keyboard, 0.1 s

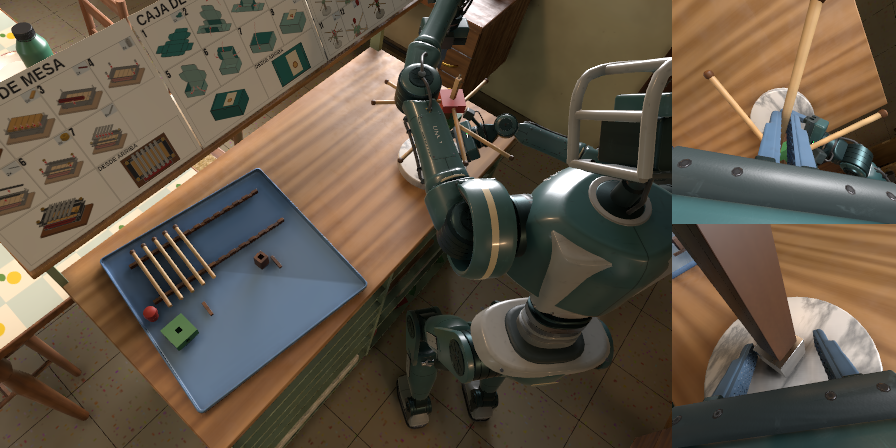R 327 1057 920, -85 52 -6, -7 0 100, 67. L 297 834 1040, 0 100 1, 100 0 6, 9. Base. Camera 1916, 4 84 54, 100 -4 0

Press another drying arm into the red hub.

L> d7 f3 s5 x9
